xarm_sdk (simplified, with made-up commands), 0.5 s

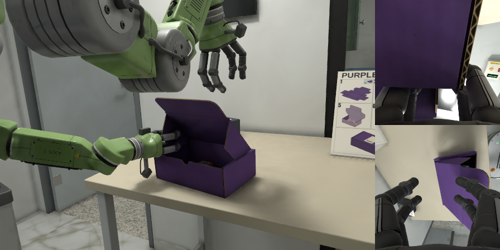R 473 -88 284, 31 -2 -95, -94 13 -31, 62, tips 19 -39 146, 18 39 147, -18 39 147, -18 -39 147. L 462 105 108, 100 4 -7, -4 100 -2, 0, tips 18 7 145, 18 -6 146, -18 -6 146, -18 7 147. Base. Camera -168 -534 352, 72 66 -22, 67 -74 -6
right.set_servo_cartesian([473.1, -88.4, 284.5, -162.0, 1.3, -97.2])
right.set_gripper_position(417)
right.move_thumb(18.7, -39.3, 146.3)
right.move_index(18.4, 38.6, 146.6)
right.move_middle(-18.4, 39.0, 146.5)
right.move_ring(-18.4, -38.8, 146.9)
left.set_servo_cartesian([461.5, 105.2, 107.7, -163.1, 85.7, -161.0])
left.set_gripper_position(0)
left.move_thumb(18.0, 6.7, 145.5)
left.move_index(18.4, -5.9, 145.7)
left.move_middle(-18.4, -6.1, 146.1)
left.move_ring(-18.4, 6.7, 146.9)
base.move(0.0, 0.0, 0.0)

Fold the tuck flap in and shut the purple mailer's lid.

right.set_servo_cartesian([467.3, 26.0, 275.4, -162.0, 0.3, -89.5])
right.set_gripper_position(419)
right.move_thumb(18.7, -39.5, 146.3)
right.move_index(18.4, 38.6, 146.4)
right.move_middle(-18.4, 39.3, 146.4)
right.move_ring(-18.4, -38.7, 146.9)
left.set_servo_cartesian([462.1, 105.7, 106.9, -161.1, 86.3, -159.0])
left.move_thumb(18.4, -11.3, 135.8)
left.move_index(18.4, 16.3, 134.5)
left.move_middle(-18.4, 21.2, 128.2)
left.move_ring(-18.4, -23.3, 126.9)
base.move(0.2, 0.0, 0.0)
